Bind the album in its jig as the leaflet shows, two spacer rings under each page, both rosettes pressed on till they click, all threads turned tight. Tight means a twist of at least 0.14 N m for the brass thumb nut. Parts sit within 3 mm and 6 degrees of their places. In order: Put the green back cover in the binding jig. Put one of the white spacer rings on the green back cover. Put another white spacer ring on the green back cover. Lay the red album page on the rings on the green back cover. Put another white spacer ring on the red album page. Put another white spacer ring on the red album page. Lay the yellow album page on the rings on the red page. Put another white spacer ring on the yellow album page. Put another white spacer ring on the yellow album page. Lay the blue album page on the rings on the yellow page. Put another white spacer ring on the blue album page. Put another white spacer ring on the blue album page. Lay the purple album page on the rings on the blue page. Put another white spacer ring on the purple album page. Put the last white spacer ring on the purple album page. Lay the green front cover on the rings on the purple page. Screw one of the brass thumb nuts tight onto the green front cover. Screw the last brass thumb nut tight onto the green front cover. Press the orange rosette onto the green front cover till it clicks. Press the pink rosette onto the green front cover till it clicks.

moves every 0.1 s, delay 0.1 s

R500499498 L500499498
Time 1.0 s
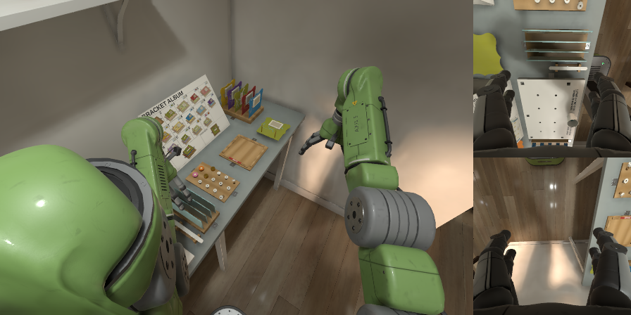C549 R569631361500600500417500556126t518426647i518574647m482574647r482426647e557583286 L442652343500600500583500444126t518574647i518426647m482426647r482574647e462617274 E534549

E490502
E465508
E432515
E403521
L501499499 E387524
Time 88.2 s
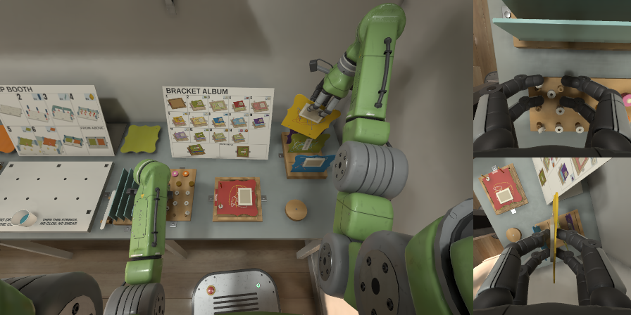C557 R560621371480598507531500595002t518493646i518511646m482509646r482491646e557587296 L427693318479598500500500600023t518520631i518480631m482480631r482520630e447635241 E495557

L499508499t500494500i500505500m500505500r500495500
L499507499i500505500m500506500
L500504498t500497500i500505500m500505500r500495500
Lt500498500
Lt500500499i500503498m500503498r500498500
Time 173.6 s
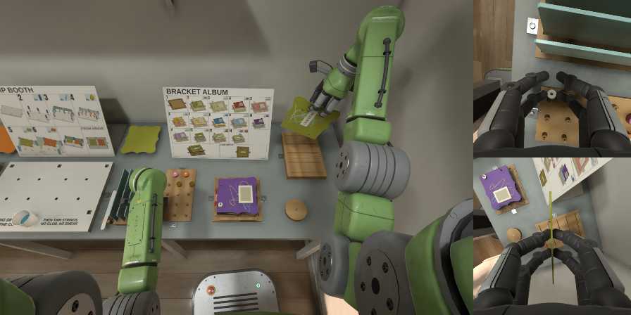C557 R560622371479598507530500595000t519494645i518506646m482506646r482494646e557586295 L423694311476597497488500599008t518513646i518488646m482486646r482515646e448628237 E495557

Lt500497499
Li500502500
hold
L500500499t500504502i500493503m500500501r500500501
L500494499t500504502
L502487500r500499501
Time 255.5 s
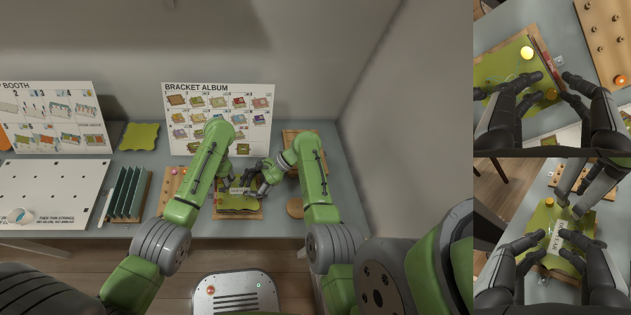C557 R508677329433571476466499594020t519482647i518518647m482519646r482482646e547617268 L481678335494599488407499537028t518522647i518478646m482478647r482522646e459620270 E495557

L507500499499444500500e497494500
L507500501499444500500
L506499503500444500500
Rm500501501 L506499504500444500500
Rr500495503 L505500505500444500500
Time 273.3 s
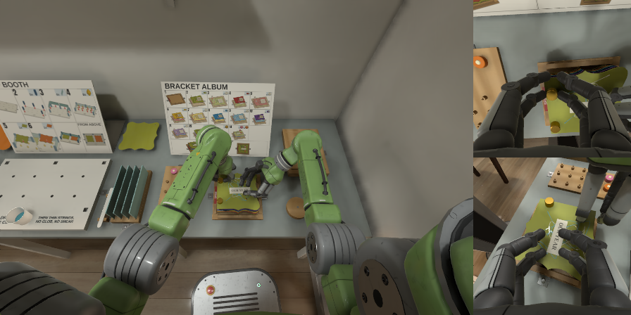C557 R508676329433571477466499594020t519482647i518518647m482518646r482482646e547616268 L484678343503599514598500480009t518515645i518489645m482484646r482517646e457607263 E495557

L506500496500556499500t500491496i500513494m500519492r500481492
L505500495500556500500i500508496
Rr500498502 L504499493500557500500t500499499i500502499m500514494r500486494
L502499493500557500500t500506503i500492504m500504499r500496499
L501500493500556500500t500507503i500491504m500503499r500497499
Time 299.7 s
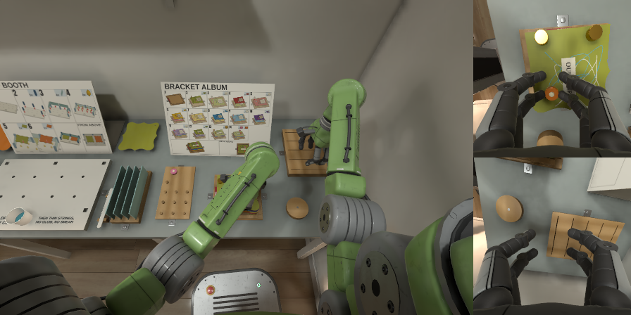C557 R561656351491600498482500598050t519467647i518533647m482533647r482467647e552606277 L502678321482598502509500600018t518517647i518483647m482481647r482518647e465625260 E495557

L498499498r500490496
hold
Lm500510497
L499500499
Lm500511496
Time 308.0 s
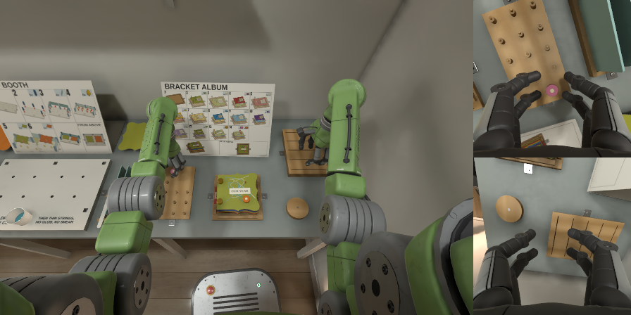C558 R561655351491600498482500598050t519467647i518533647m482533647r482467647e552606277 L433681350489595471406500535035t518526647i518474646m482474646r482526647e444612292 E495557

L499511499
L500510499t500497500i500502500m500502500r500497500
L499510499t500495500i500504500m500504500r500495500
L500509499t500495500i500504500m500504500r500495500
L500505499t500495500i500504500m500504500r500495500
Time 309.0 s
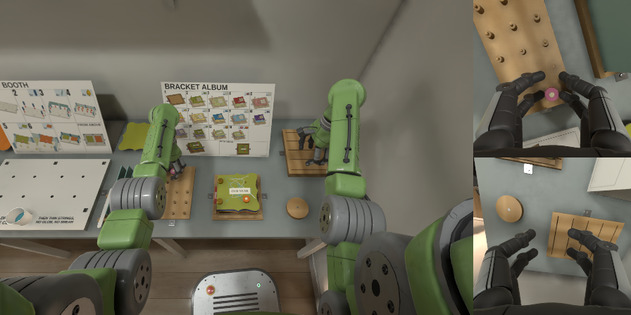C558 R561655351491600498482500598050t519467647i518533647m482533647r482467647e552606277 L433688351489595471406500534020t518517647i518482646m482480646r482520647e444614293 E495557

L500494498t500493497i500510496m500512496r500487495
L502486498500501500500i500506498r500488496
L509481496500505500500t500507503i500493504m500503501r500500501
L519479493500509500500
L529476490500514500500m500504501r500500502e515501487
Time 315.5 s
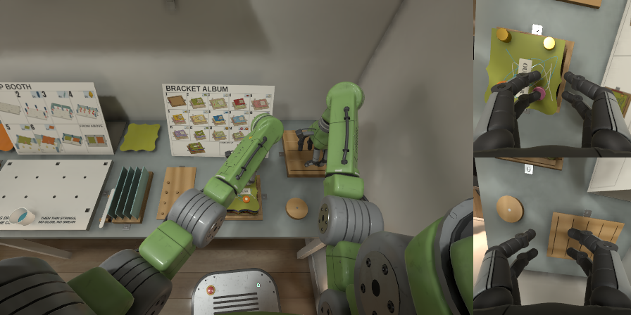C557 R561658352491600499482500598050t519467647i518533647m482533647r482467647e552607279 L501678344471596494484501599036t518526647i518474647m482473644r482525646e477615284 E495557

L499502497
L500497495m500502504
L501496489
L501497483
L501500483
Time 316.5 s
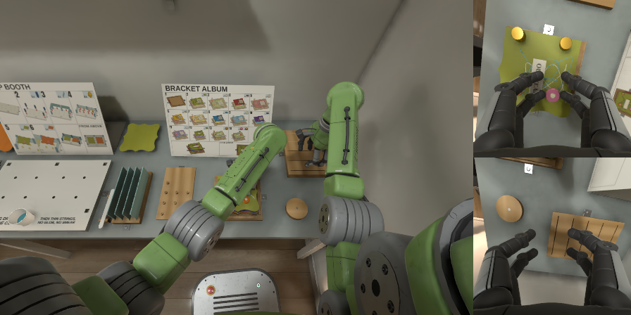C557 R561658351491600498482500598050t519467647i518533647m482533647r482467647e552607277 L502679337470595495483500599025t518520647i518479647m482481647r482521647e476617277 E495557

Lt500496498i500507497m500511496r500493497
hold
Lt500498499
Li500501500r500493498
L500497500
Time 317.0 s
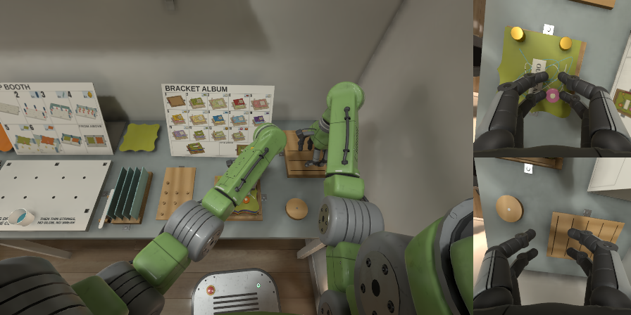C557 R561658351491600498482500598050t519467647i518533647m482533647r482467647e552607277 L502680336470595495483500599013t518516645i518486644m482483646r482520646e476617277 E495557

L500496500
L500495499
L499495499
Lt500498500i500502500m500508498r500494499
hold
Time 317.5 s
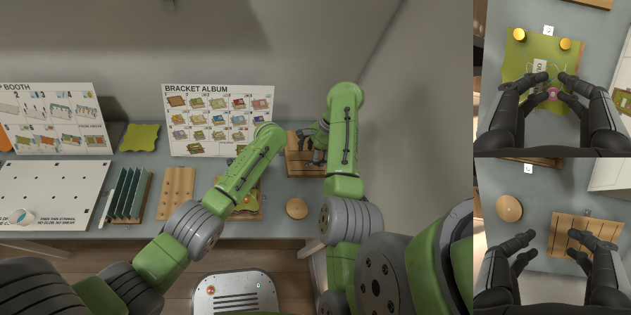C558 R561658351491600498482500598050t519467647i518533647m482533647r482467647e552607277 L502678336470595495483500598013t518516645i518487644m482487645r482517645e476616277 E495557

Lt500503502i500495502m500495501r500501501
Lm500494501r500502501
Lt500504502i500494502m500492502r500503502
Lt500507501i500492501m500491501r500507501
L500499500t500506500m500494500
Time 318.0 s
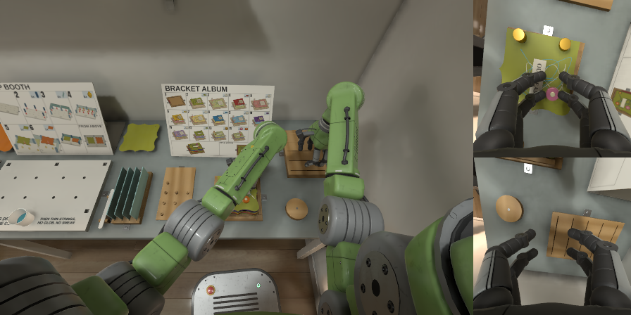C558 R561658351491600498482500598050t519467647i518533647m482533647r482467647e552607277 L502678337470595495483500598023t518520647i518481647m482480647r482520647e476616277 E495557

hold
hold
hold
Lt500498500i500502500m500502500r500497500
L499502499t500495500i500506500m500505500r500494500
L499506499t500495500
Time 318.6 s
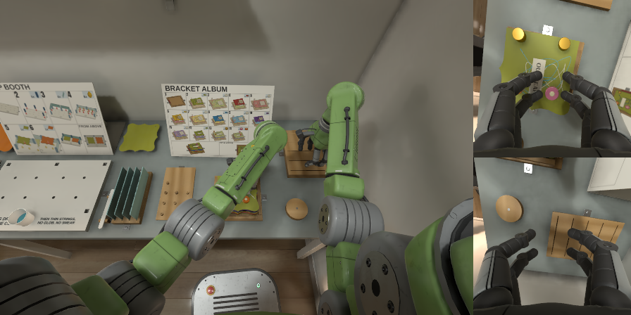C558 R561658351491600498482500598050t519467647i518533647m482533647r482467647e552607277 L502678337470595495483500599029t518523647i518477647m482477647r482522647e476616277 E495557

L499505499t500498499i500503499m500502499r500497499
Lt500496498i500507497m500506498r500492497
Lt500493497i500511496m500511496r500487495
Lt500492498i500511496m500513496r500486495
hold
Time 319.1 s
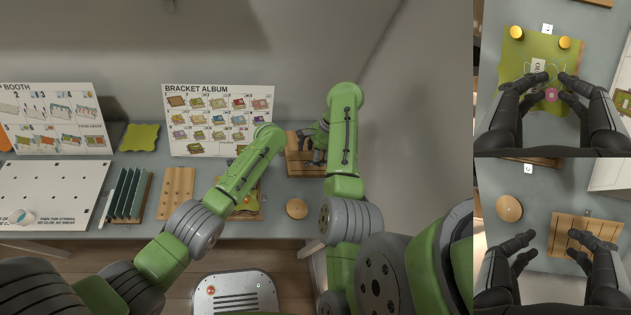C558 R561658351491600498482500598050t519467647i518533647m482533647r482467647e552607277 L502680337470595495483500598009t518514644i518489644m482481646r482518646e476617277 E495557

Lt500505503i500492504m500501501r500500501
L499500497t500507503
Li500491503
L498500497r500498500
Lm500502500r500497499
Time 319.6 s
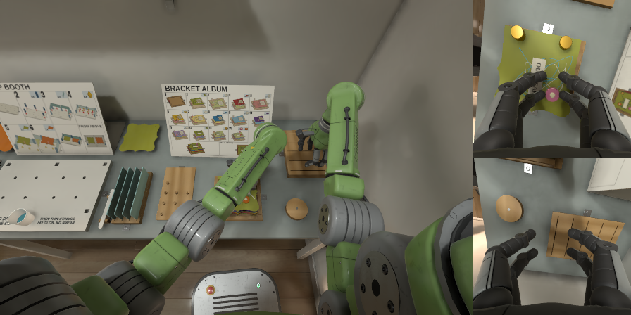C558 R561658351491600498482500598050t519467647i518533647m482533647r482467647e552607277 L502679337470595495483500598018t518518647i518483646m482481647r482520647e476617277 E495557

Lr500496499
Lr500495499
hold
Lr500494499
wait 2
L498500497t500502500i500498500m500501499r500495498
Lt500507500i500493500m500494499r500501498
Lt500507500i500492500m500492499r500503498
Lt500505500r500503499
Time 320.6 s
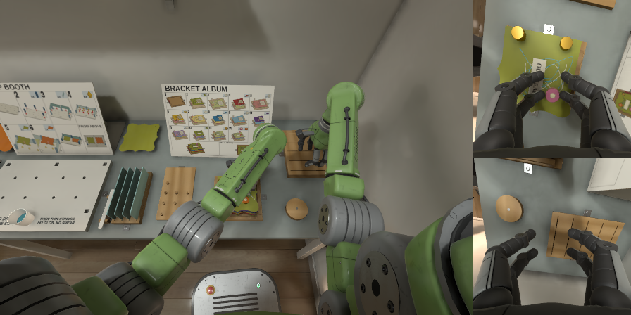C558 R561658351491600498482500598050t519467647i518533647m482533647r482467647e552607277 L501680336470595495483500598028t518522647i518478646m482479646r482521646e475617276 E495557

Lr500503500
Lm500498501r500503501
Lm500500501
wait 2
L498493499
L497484498t500502500i500499500m500499500r500502500e498498499
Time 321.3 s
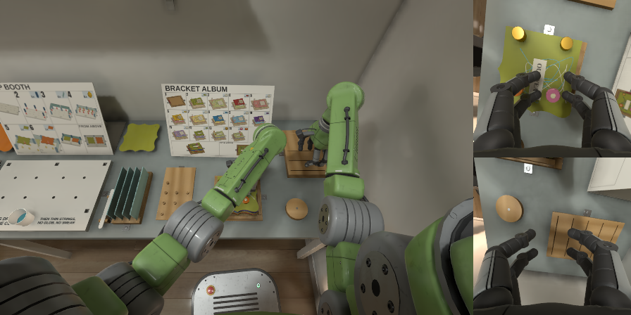C557 R561658351491600498482500598050t519467647i518533647m482533647r482467647e552607277 L501680336470595495483500599035t518526647i518474646m482474647r482525646e475617276 E495557

L490477494500503497500t500507500i500493500m500493500r500507500
L482474490500505495500t500512500i500488500m500488500r500513500
L473470485500507492500t500516500i500484500m500484500r500516500
Re500501501 L468466482501509491500t500517500i500482500m500482500r500518500e470492472
L471470483501509492500t500513500i500486500m500486500r500514500
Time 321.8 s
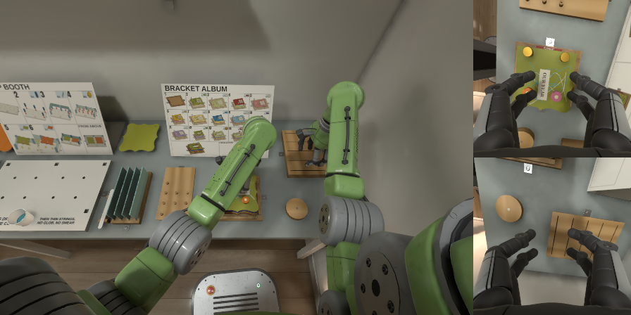C558 R561657351491600498482500598050t519467647i518533647m482533647r482467647e551607277 L495667332477597497490500599059t518538647i518463647m482463647r482537647e468617269 E495557

L478477487500507494500r500508500
L487488493499504497500
hold
hold
hold
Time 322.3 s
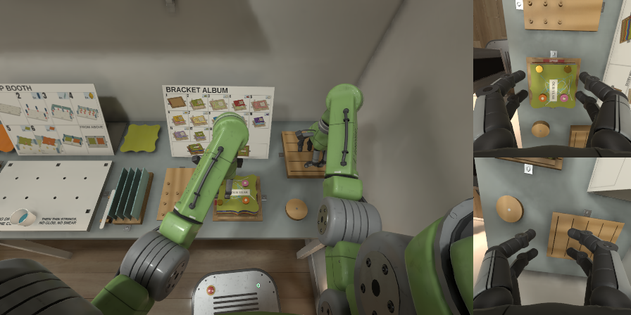C557 R561659352491600498482500598050t519467647i518533647m482533647r482467647e552609278 L486659327486599501500499600085t518551647i518449647m482450647r482550647e460616261 E495557

hold
L499499498
hold
hold
hold
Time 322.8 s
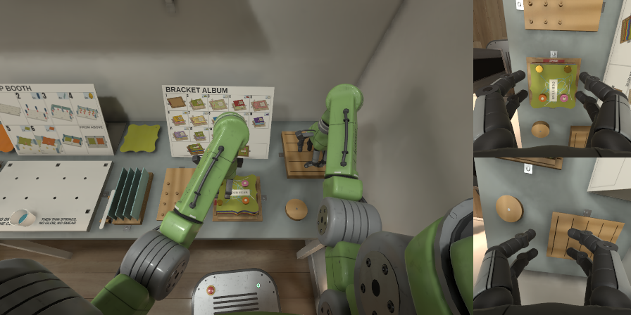C557 R561659351491600498482500598050t519467647i518533647m482533647r482467647e552609277 L486659327486599500500500600085t518551647i518449647m482450647r482550647e460615261 E495557

hold
hold
hold
hold
hold
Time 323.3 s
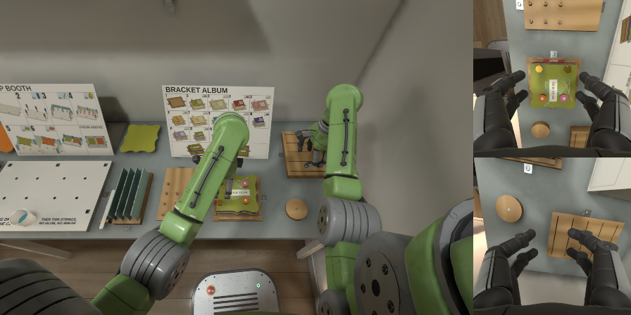C557 R561659351491600498482500598050t519467647i518533647m482533647r482467647e552609277 L486659327486599500500500600085t518551647i518449647m482450647r482550647e460615261 E495557

hold
hold
hold
hold
hold
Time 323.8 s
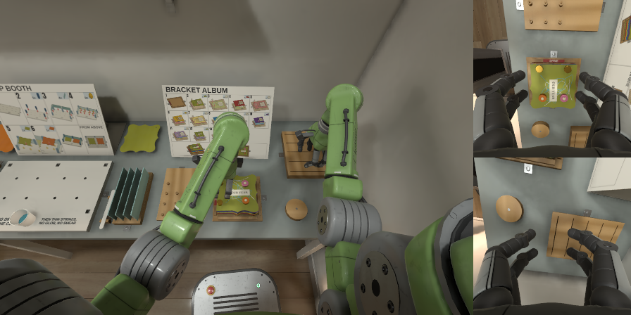C557 R561659351491600498482500598050t519467647i518533647m482533647r482467647e552609277 L486659327486599500500500600085t518551647i518449647m482450647r482550647e460615261 E495557

done
